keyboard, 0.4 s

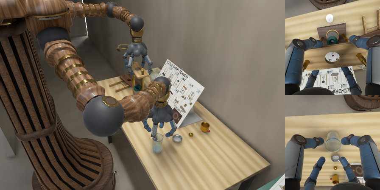R 86 774 767, 0 100 0, 37 0 93, 76, tips 0 -48 179, 48 0 178, 0 48 179, -47 0 178. L -30 627 1170, 0 100 -1, -86 0 51, 140, tips 0 77 179, 54 2 179, -2 -83 180, -58 -3 179. Base. Camera 1642, 0 58 82, 100 0 0

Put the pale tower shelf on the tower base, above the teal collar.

R> x1 L> d1 f67 s1 x15
